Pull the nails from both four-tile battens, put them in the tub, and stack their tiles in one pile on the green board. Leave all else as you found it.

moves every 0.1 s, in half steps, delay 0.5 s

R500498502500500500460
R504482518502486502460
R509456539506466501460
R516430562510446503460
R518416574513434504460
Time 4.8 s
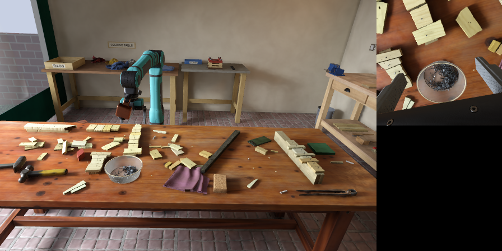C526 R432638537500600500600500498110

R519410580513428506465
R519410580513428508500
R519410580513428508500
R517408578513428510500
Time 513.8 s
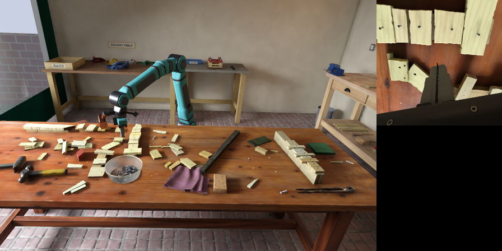C526 R409673557500600501541501409001

R525528355498470498500
R522548378498476500500
R517564405498482500500
R512568438
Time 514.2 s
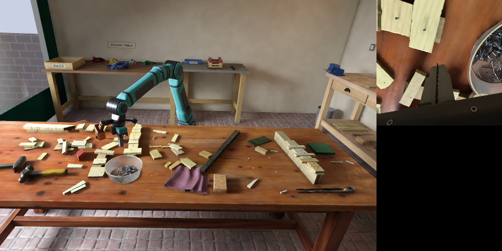C526 R414673531499600501559501419001

R508564467
R504548485
R503532496
R502516500
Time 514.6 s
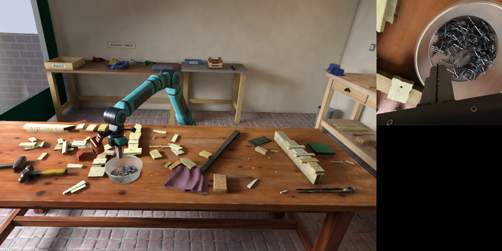C526 R417676507500600501572501431001

hold
hold
hold
hold
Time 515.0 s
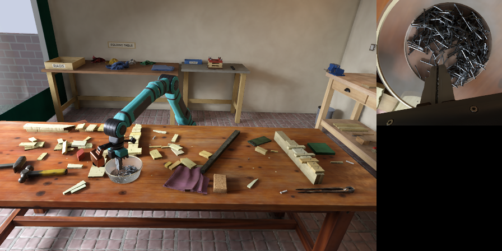C526 R419687499500600500575500434001

hold
hold
hold
hold
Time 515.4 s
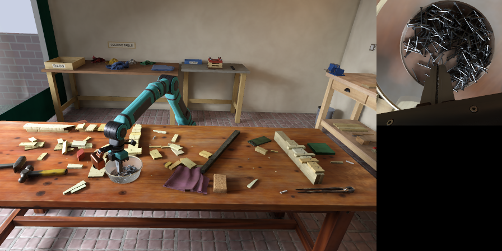C526 R419689499500600500575500434001

hold
hold
hold
hold
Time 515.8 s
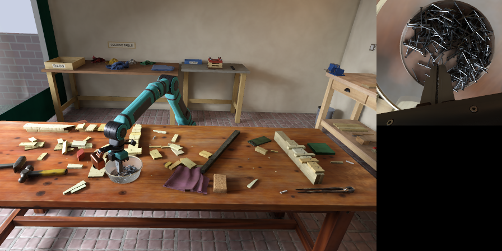C526 R419689499500600500575500434001

R502496502500500500524
hold
hold
hold
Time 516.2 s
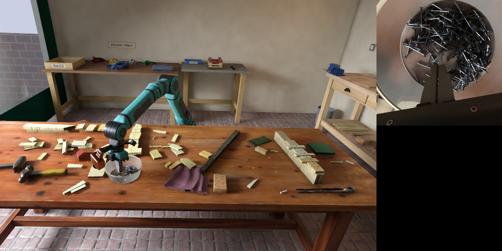C526 R419689499500600500575500434001

hold
hold
hold
hold
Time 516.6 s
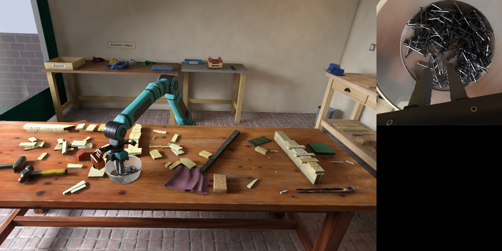C526 R419689499500600500575500434025

hold
hold
hold
hold
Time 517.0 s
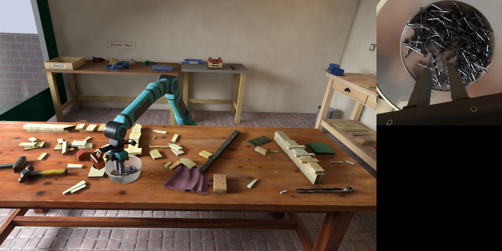C526 R419689499500600500575500434025

hold
hold
hold
hold
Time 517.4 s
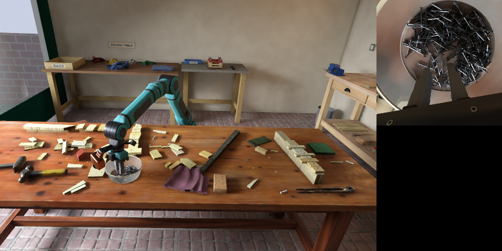C526 R419689499500600500575500434025

hold
R502450502
R504402503
R499362508500498500500
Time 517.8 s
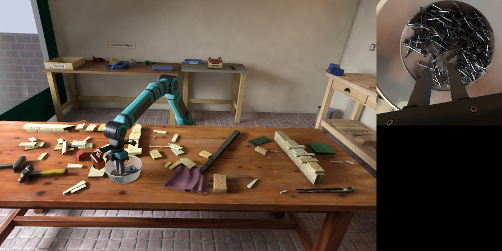C526 R419689499500600500575500434025

R492352517500496500510
R476364530500492500500
R459382544500486500523
R442406562500476500500
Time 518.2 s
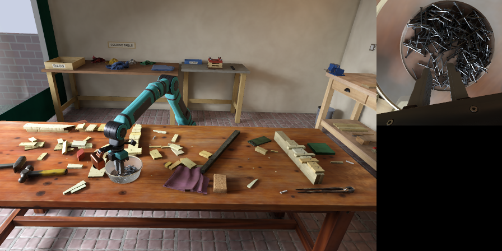C526 R419688499500600500575500434025

R426428579500466500516
R414450592500456500500
R401470604500448500517
R396484609500442500500
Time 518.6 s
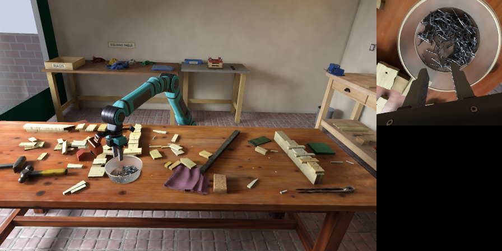C526 R417665501500600500577500436045

R392492611500440500514
R395494607500440500500
R403496602500444502500
R417494588500452502500
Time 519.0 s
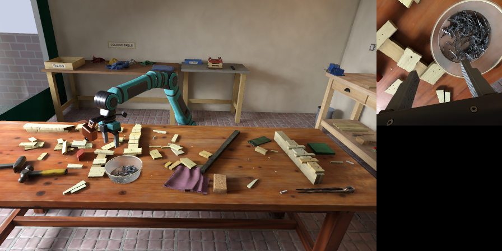C526 R405655513500600500587500451077

R431496574500460502500
R451496553500472500500
R467496537500480500500
R483496521
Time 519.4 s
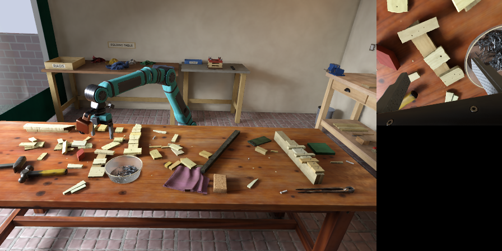C526 R391654527500600500597500477098

hold
hold
hold
hold
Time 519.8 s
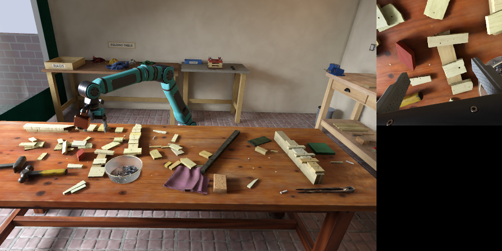C526 R378653540500600500600500502098

hold
hold
hold
hold
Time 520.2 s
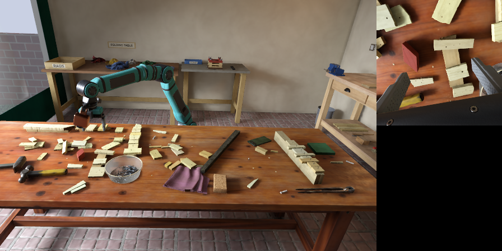C526 R376653542500600500600500505098

hold
hold
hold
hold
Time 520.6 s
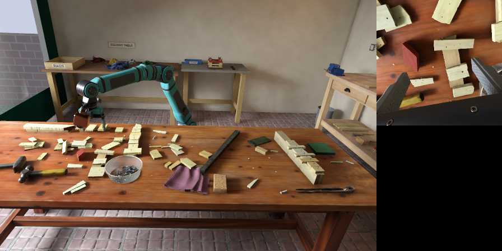C526 R376653542500600500600500505098

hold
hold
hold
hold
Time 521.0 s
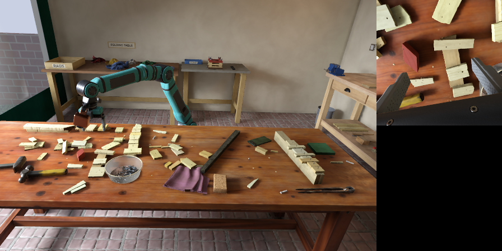C526 R376653542500600500600500505098

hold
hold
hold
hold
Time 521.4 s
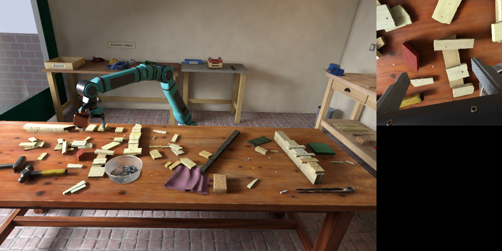C526 R376653542500600500600500505098

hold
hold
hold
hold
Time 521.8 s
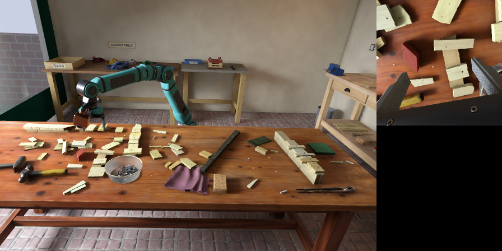C526 R376653542500600500600500505098

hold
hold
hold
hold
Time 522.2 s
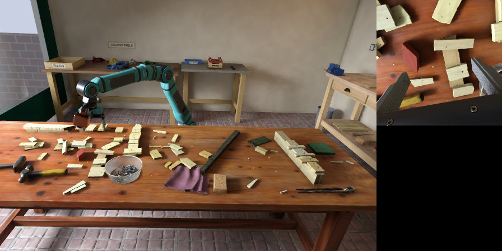C526 R376653542500600500600500505098

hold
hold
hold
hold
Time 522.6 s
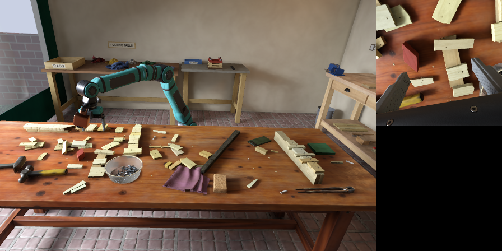C526 R376653542500600500600500505098

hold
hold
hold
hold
